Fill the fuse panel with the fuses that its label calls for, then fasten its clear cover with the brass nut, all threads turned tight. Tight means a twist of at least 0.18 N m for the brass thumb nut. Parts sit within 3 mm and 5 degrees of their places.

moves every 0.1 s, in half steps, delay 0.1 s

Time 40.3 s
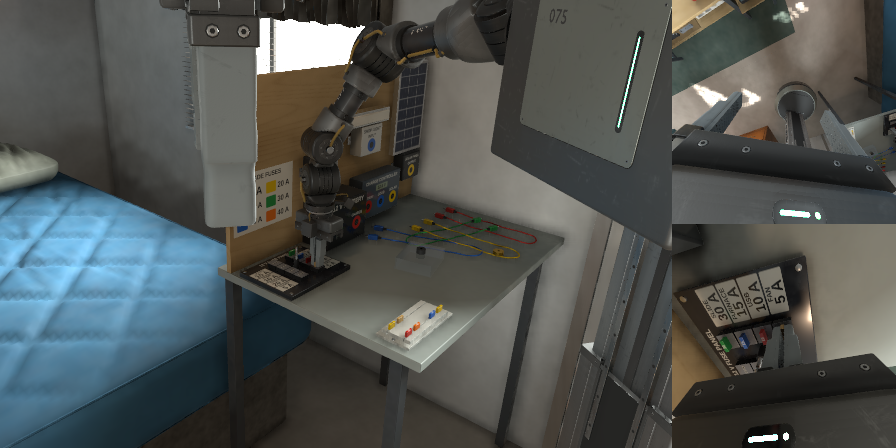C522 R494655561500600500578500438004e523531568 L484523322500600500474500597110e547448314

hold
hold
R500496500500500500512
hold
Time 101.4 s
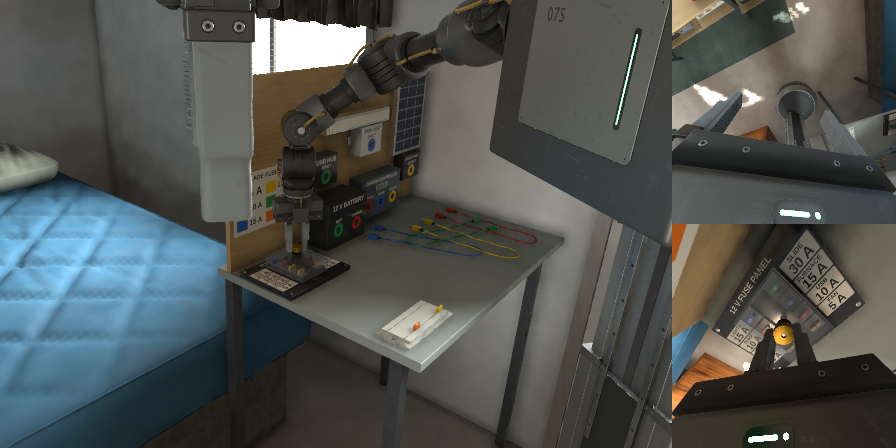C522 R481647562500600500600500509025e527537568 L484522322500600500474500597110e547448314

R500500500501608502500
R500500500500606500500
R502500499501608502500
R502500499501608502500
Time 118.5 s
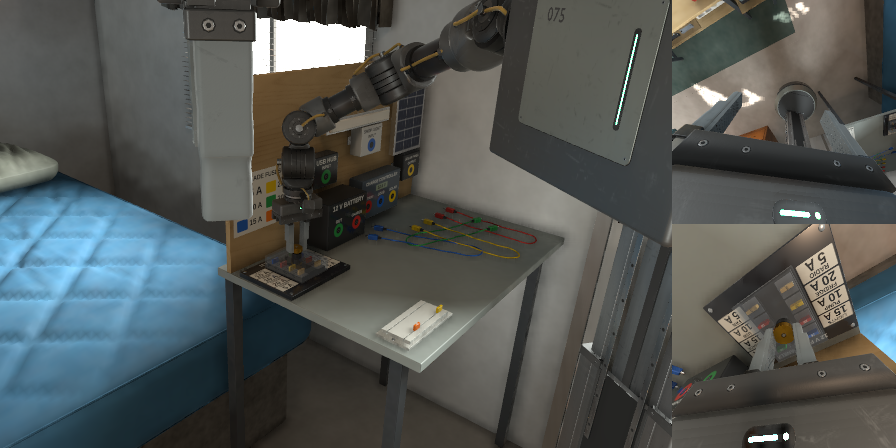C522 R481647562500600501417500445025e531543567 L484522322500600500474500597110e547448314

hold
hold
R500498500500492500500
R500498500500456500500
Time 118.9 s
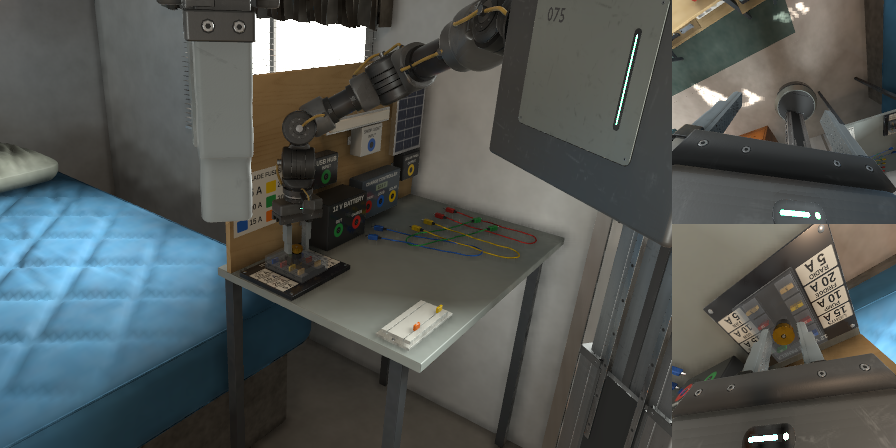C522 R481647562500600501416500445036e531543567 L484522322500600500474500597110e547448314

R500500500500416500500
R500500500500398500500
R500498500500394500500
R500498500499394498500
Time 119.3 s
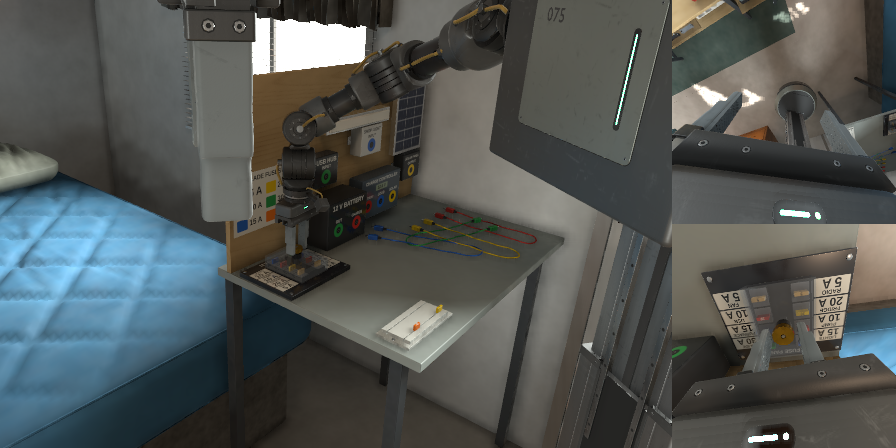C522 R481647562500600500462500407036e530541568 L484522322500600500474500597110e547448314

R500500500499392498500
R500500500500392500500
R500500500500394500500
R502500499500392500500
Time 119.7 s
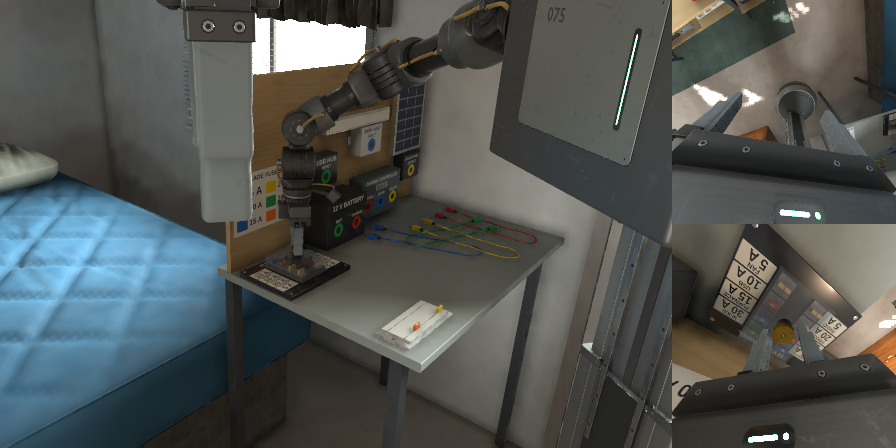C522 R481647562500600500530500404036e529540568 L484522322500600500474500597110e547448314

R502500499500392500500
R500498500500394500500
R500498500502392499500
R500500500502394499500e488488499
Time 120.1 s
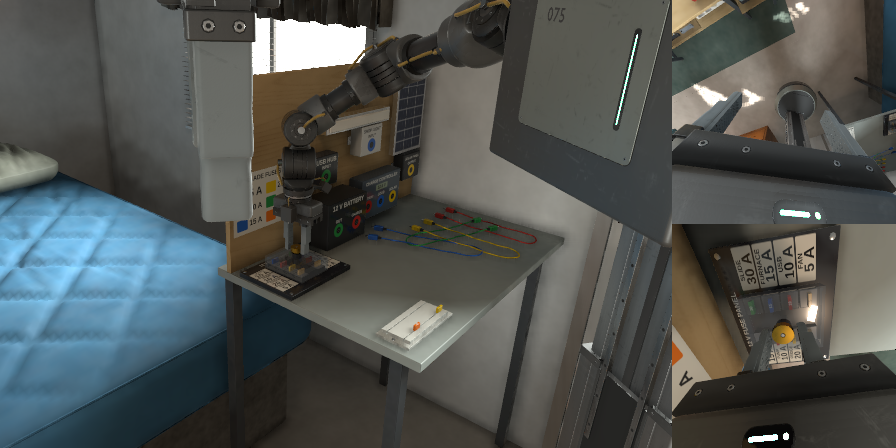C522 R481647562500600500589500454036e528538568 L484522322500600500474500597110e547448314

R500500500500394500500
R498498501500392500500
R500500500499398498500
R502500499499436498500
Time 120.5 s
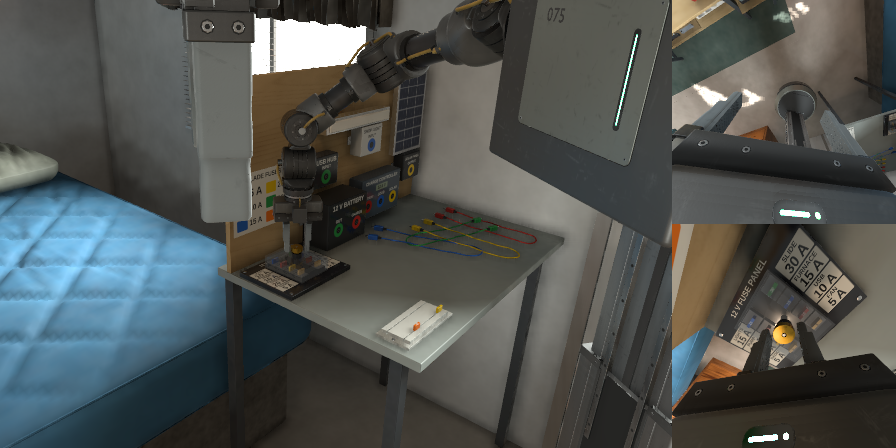C522 R481647562500600501592500539036e526536568 L484522322500600500474500597110e547448314

R502500499500476500500
hold
hold
R500500500500502500484
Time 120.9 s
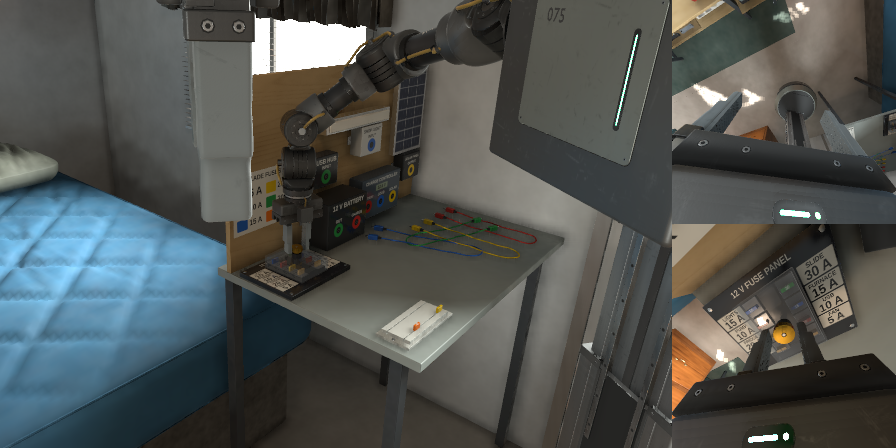C522 R481647562500600500583500556036e526536568 L484522322500600500474500597110e547448314

hold
hold
hold
R500500500500508500500
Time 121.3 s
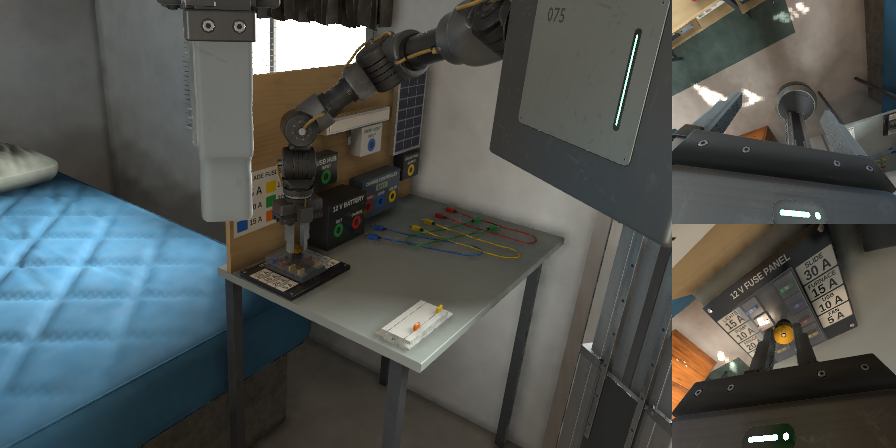C522 R481647562500600500583500555025e526536568 L484522322500600500474500597110e547448314

R500500500500544500494
R500500500500582500500
R500500500501604502500
R500500500501606502500
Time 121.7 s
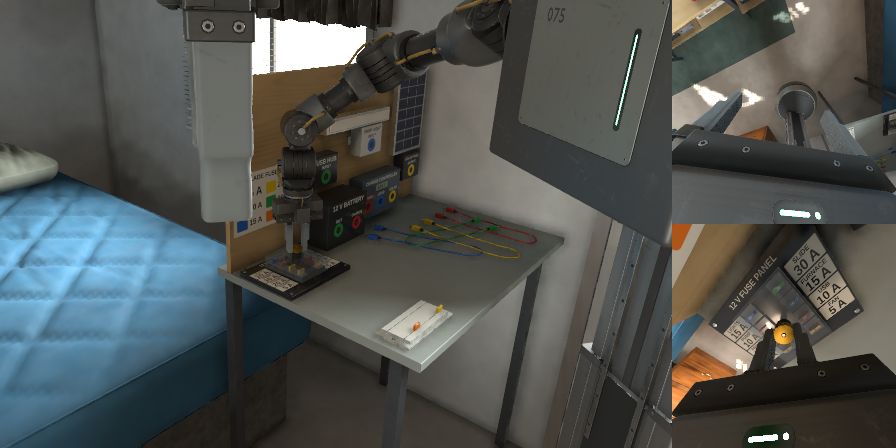C522 R481647562500600500596499528025e527536568 L484522322500600500474500597110e547448314

R500500500501608502500
R500500500501608502500
R502500499501608502500
R502498499501608502500
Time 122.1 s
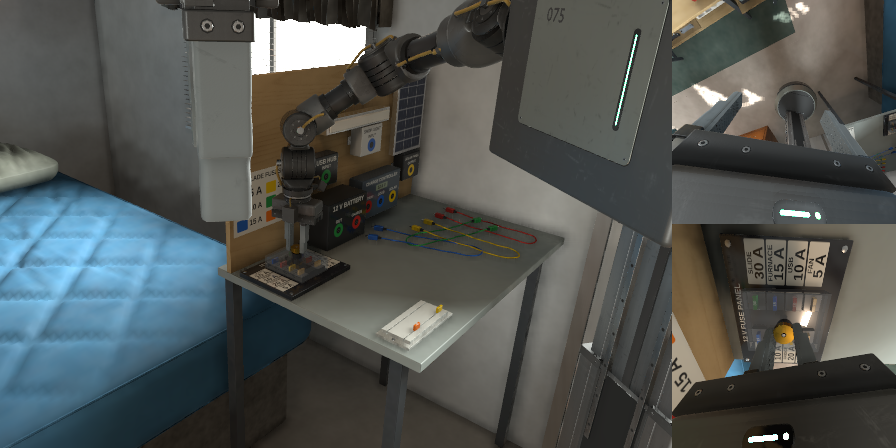C522 R481647562501600501588500452025e528538568 L484522322500600500474500597110e547448314

R502498499501608502500
R502498499501608502500
R502498499501606502500
R502498499501608502500e503500501
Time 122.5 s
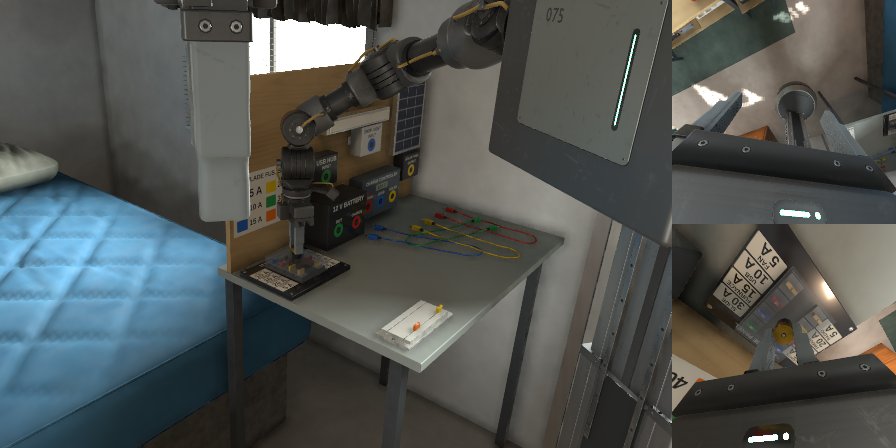C522 R481647562501600500528500404025e529540568 L484522322500600500474500597110e547448314

R501498497501608502500
R501498497501608502500
R501498497501606502500
R503498496501600502500
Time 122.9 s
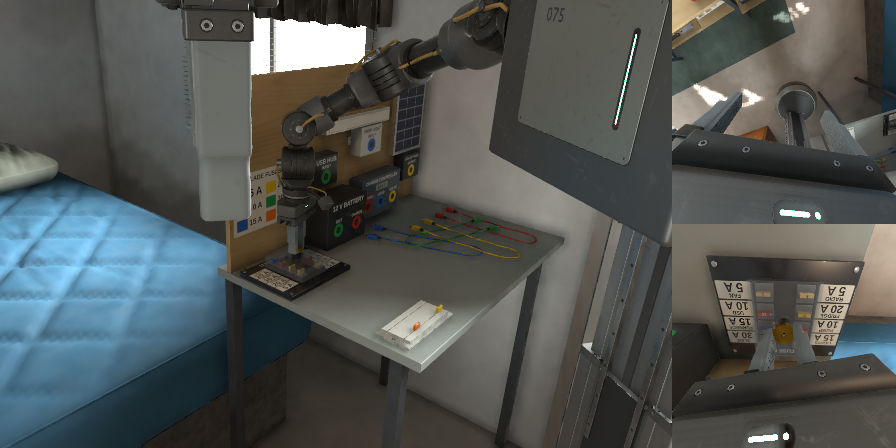C522 R481647562500600500443500418025e530542568 L484522323500600500474500597110e547448314

R503498496500564500500
R503498496500524500500
hold
hold
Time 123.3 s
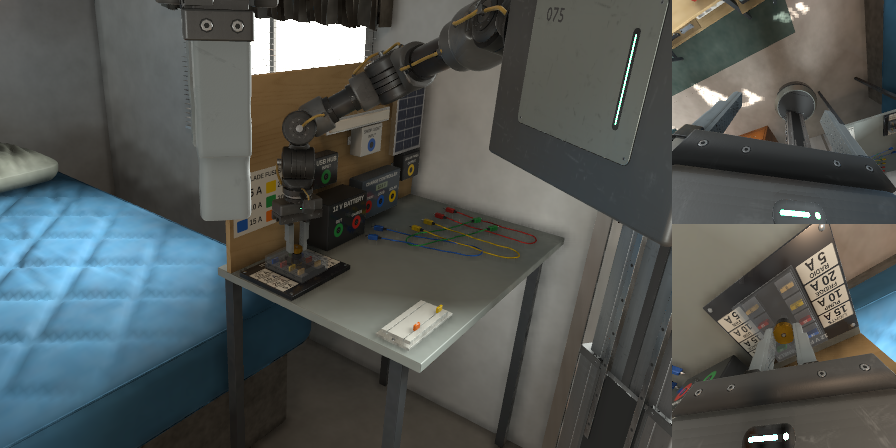C522 R481647562500600501416500445025e531543568 L484522322500600500474500597110e547448314

R501498497500498500511
hold
hold
hold
R500500500500492500500
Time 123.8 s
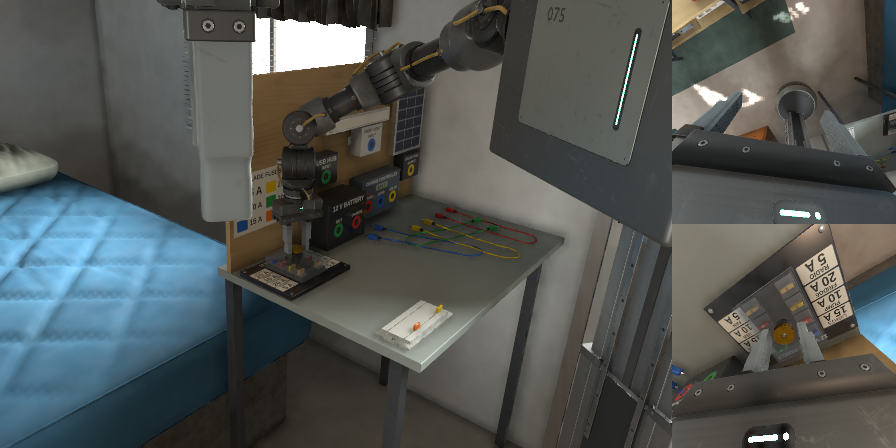C522 R481647562500600501417500445036e531543568 L484522322500600500474500597110e547448314

R500500500500456500500
R500500500500418500500
R500500500500398500500
R500498500499394498500
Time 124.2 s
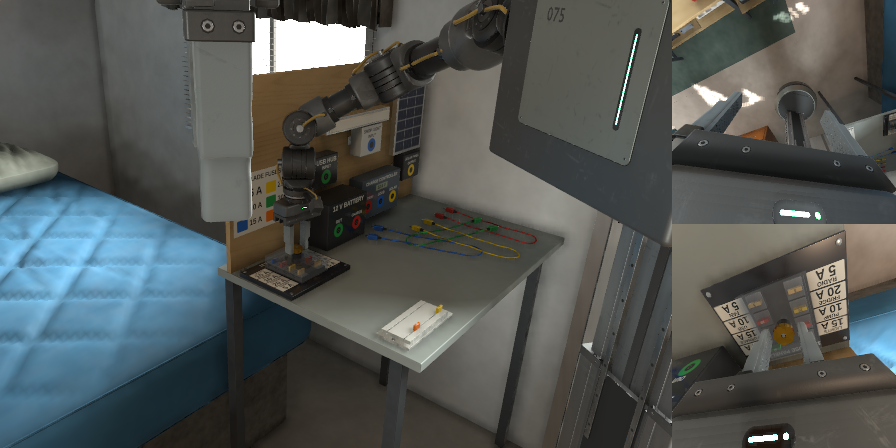C522 R481647562500600501437500422036e531542568 L484522322500600500474500597110e547448314

R500498500499392498500
R500500500500392500500
R499500498500394500500
R502500499500392500500
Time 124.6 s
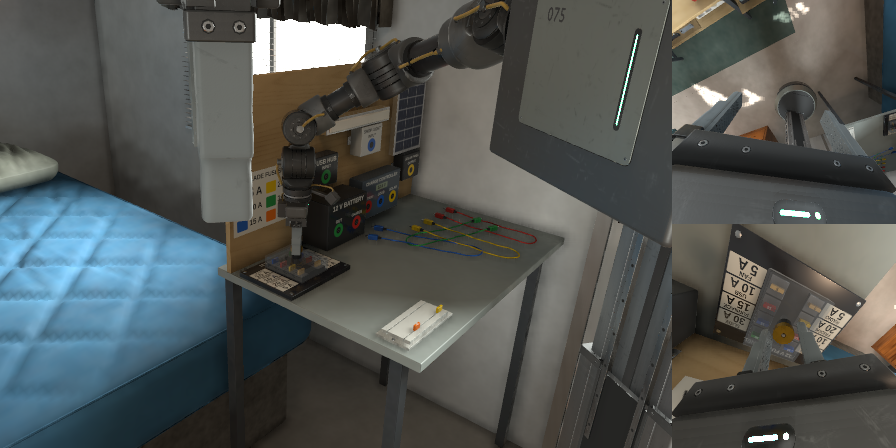C522 R481647562500600500510500401036e529540568 L484522322500600500474500597110e547448314

R502500499500394500500
R500500500500392500500
R500498500502394499500
R501498502502392499500
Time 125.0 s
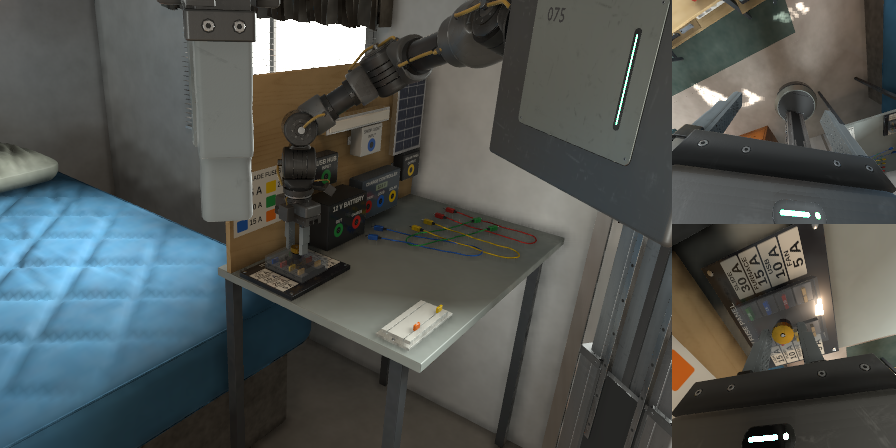C522 R481647561500600500578500437036e528538568 L484522322500600500474500597110e547448314

R500500500500394500500
R500500500499392498500
R500500500499392498500
R500500500500400500500
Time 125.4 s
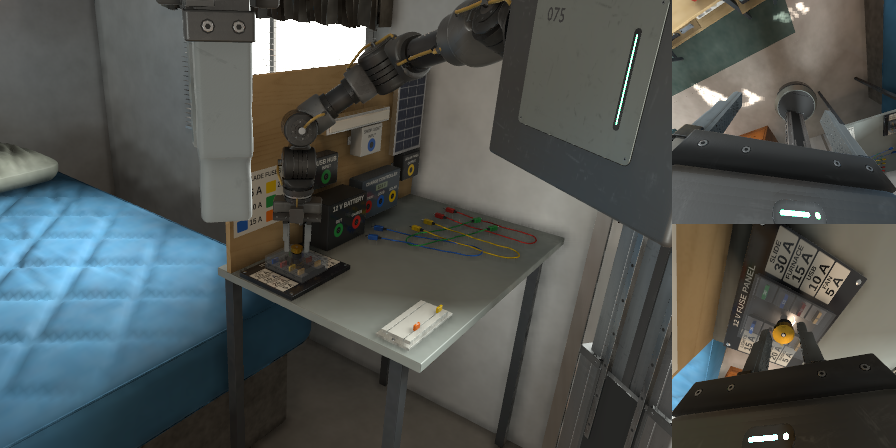C522 R481647562500600500599500511036e527537568 L484522322500600500474500597110e547448314

R500500500500436500500
R500498500500476500500
hold
R502500499
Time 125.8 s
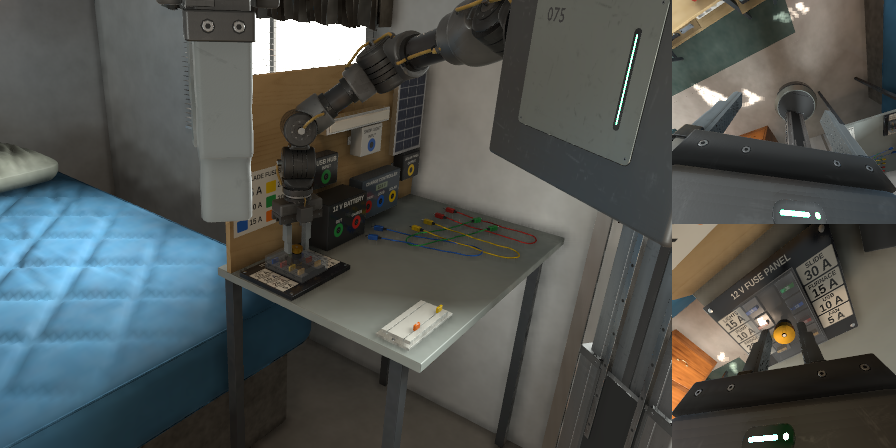C522 R481647562500600500583500556036e527536568 L484522322500600500474500597110e547448314

R502500499500500500484
R500500500
hold
R499500498
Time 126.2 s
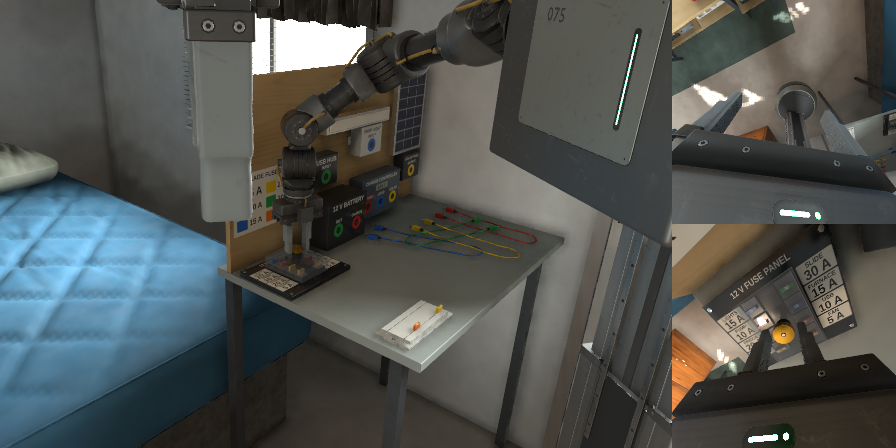C522 R481647562500600500583500556030e527536568 L484522322500600500474500597110e547448314

hold
hold
R500500500500508500494
R500500500500542500500e497496499
R500500500500580500500
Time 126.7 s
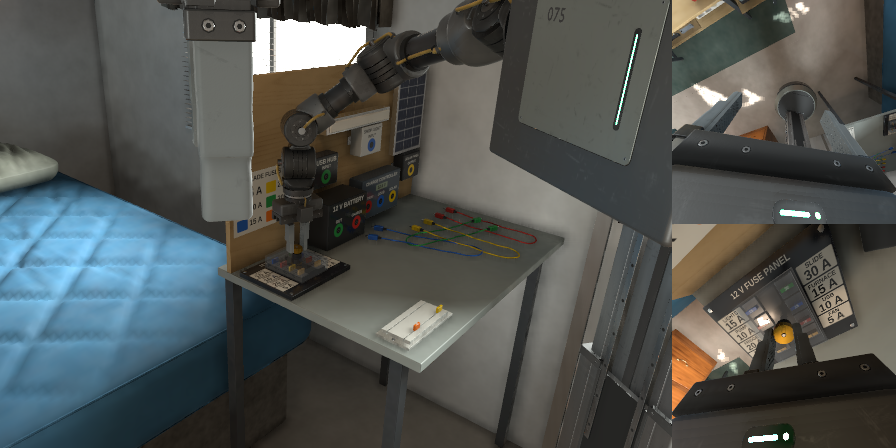C522 R481647562500600500584500554025e527536568 L484522322500600500474500597110e547448314

R500500500501600502500
R500500500501604502500
R500500500500604500500
R502500499500604500500
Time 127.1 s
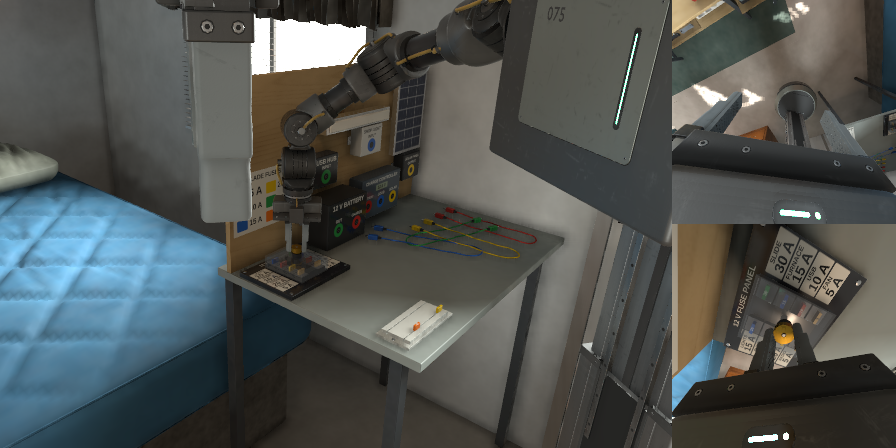C522 R481647562500600501600500492025e527537568 L484522322500600500474500597110e547447314

R502500499501604502500
R502500499501604502500
R502500499501604502500
R502500499501604502500
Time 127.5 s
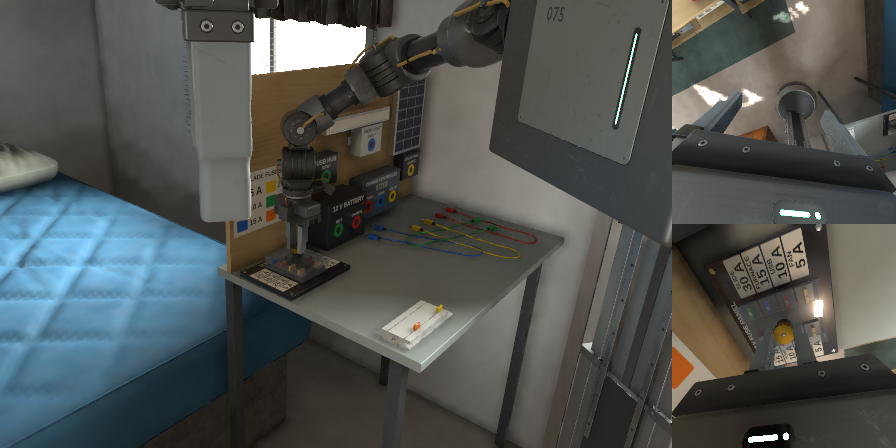C522 R481647562500600500566500425025e528539568 L484522322500600500474500597110e547447314

R501500497501604502500
R501500497501604502500
R501500497501604502500
R501500497500604500500e502504499
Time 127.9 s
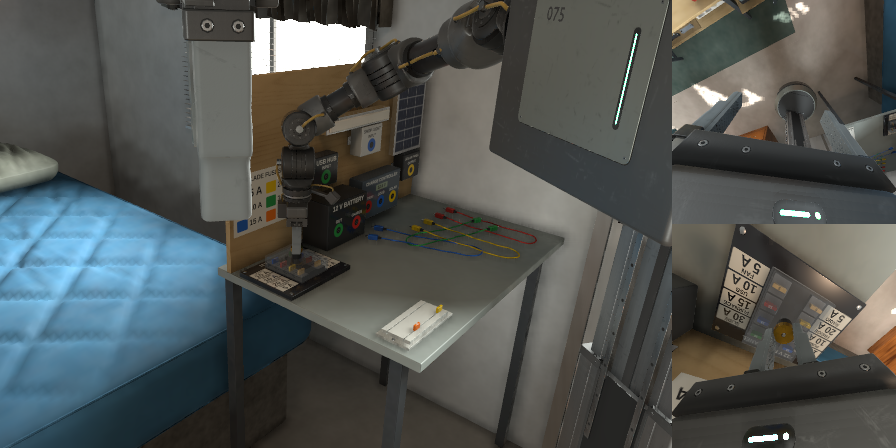C522 R481647562500600500496500400025e530541568 L484522322500600500474500597110e547447314

R501500497500604500500
R501498497501604502500
R501498497501604502500
R501498497500598500500
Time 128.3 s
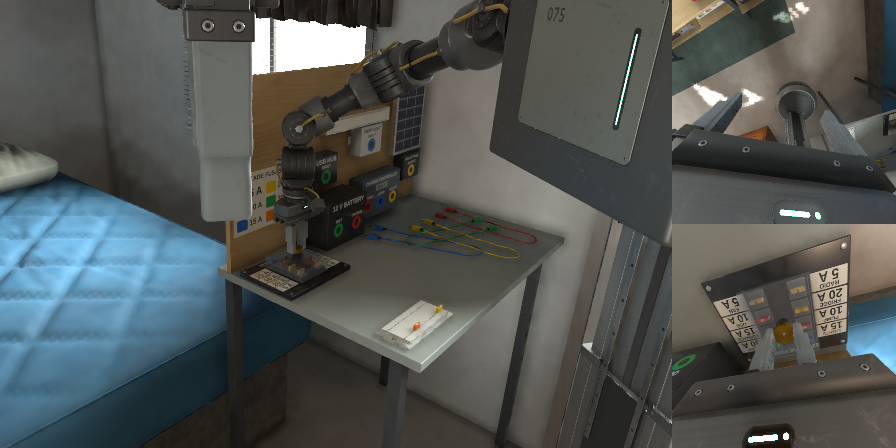C522 R481647562500600501429501430025e531542568 L484522322500600500474500597110e547448314

R501498497498564501500
hold
hold
hold
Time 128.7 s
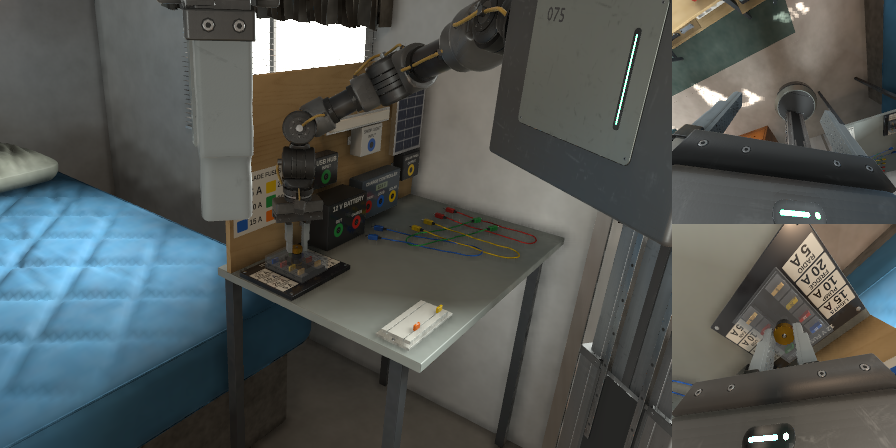C522 R481647562500600500405500468026e532543567 L484522322500600500474500597110e547447314

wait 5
R499496498500504500524
hold
hold
hold
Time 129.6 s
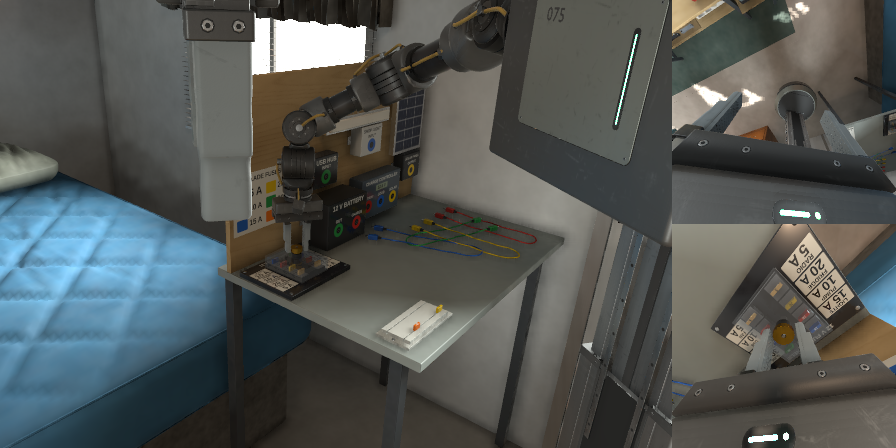C522 R481647562500600500405500469039e532543567 L484522322500600500474500597110e547447314

hold
hold
R501492502500492500500
R501476502502478499500
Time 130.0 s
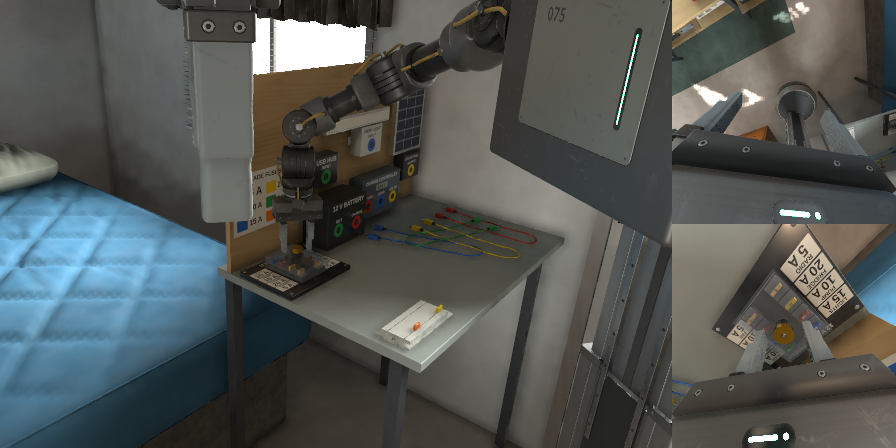C522 R481646561500600500405500470050e532543568 L484522322500600500474500597110e547447314

R502460499502468499500
R503454496500462500500
R506454495500460500500
R510456493500462500500
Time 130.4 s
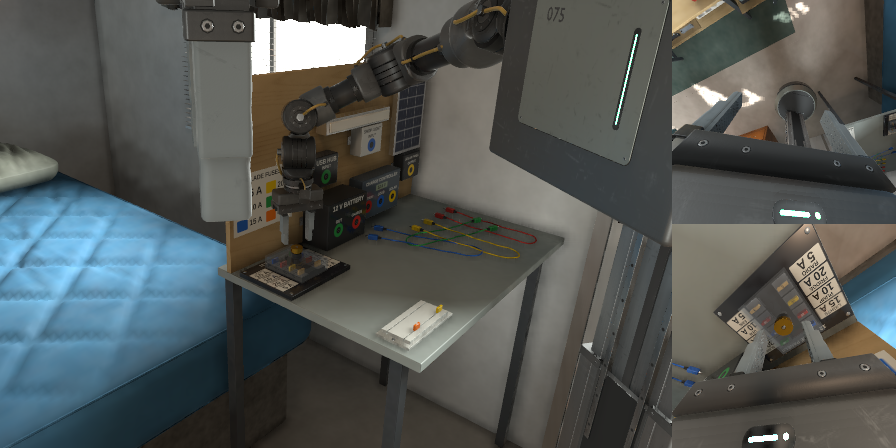C522 R481639561500600501413500451050e532538570 L484522322500600500474500597110e547447314

R514460489499462498500
R519464484499462498500
R523466482499468498500
R526466481500478500500
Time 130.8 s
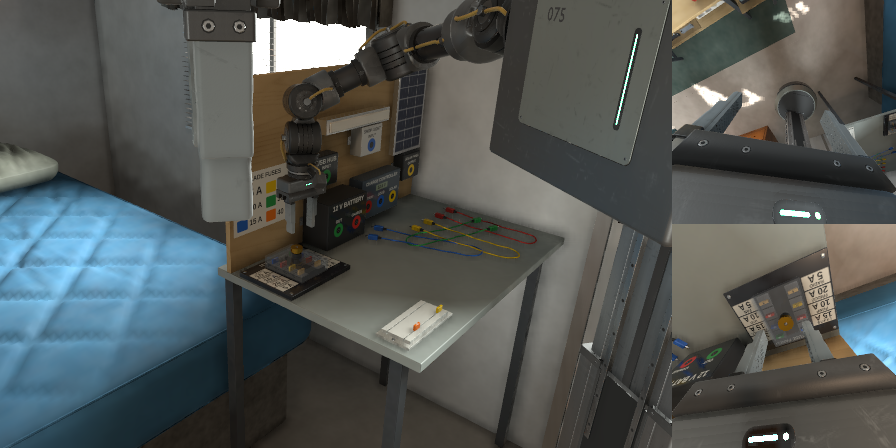C522 R484631559500600501430501428050e534530573 L484522322500600500474500597110e547448314

R521476483
R511488490498496501500
hold
R501500502499500498500
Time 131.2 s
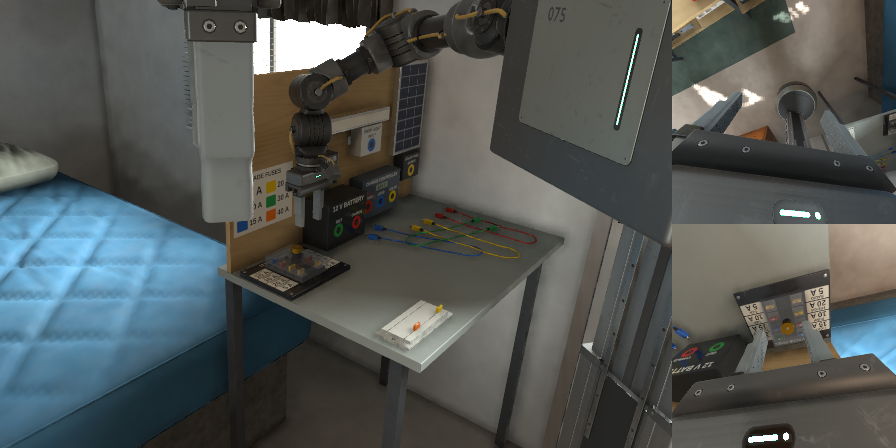C522 R488626556500600501438500421050e536523575 L485522322500600500474500597110e547447314

hold
R500500500
hold
hold
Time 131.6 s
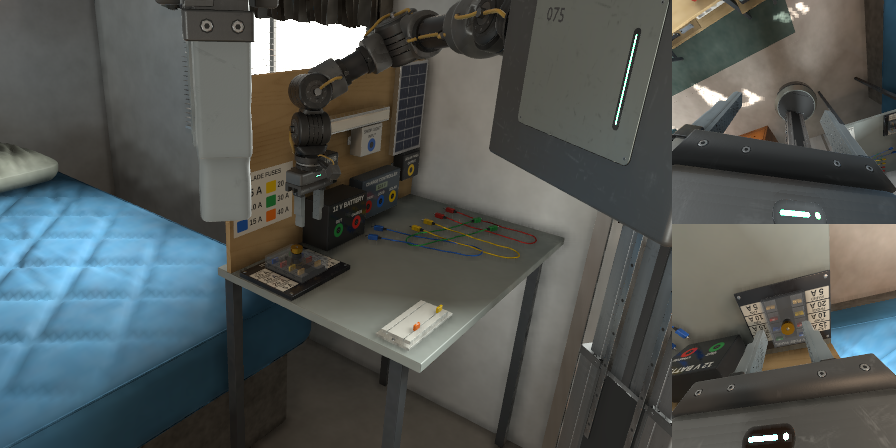C522 R488626556501600500438501421050e536524575 L484522322500600500474500597110e547447314

hold
hold
hold
hold
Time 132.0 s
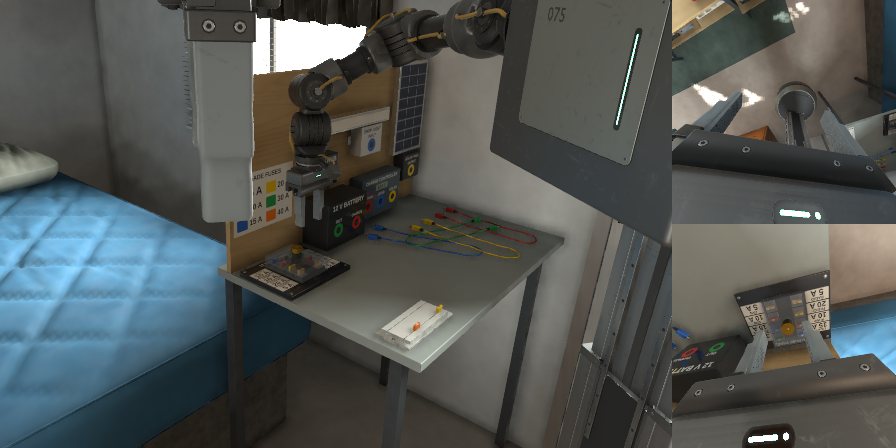C522 R488626556500600500438501421050e536524575 L484522322500600500474500597110e547447314

hold
hold
hold
hold
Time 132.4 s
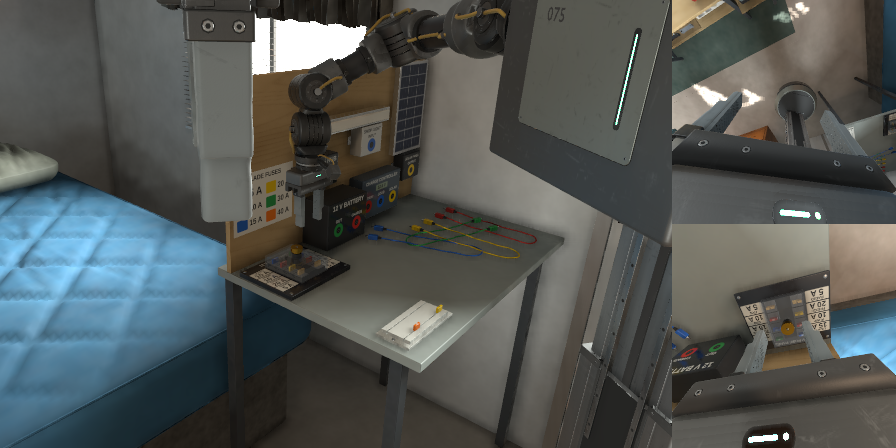C522 R488626556500600500438500421050e536524575 L484522322500600500474500597110e547447314

hold
hold
hold
hold
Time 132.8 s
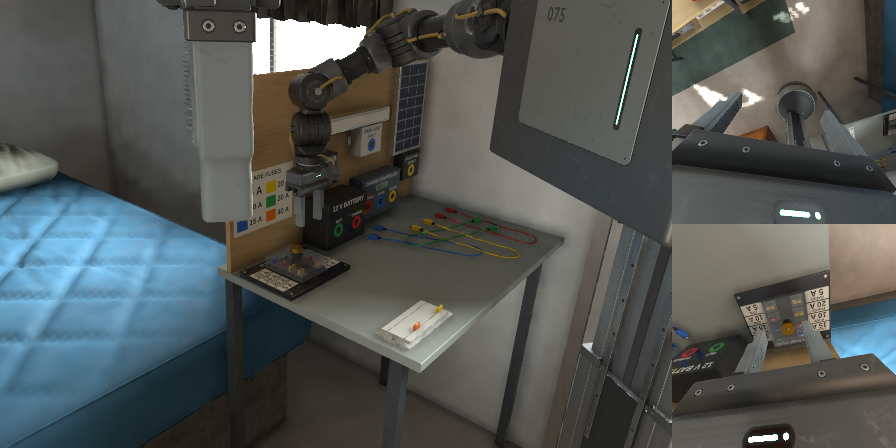C522 R488626556500600500438500421050e536524575 L484522322500600500474500597110e547447314

done
